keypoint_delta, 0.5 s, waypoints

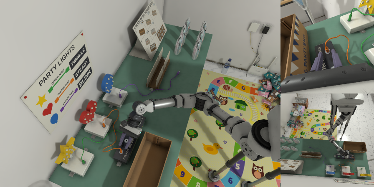R -87 1034 415, -38 64 -67, -87 0 50, 29. Base. Camera 1105, 0 80 59, 100 0 0

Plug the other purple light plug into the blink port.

R587404635524545543525546544 B500500500
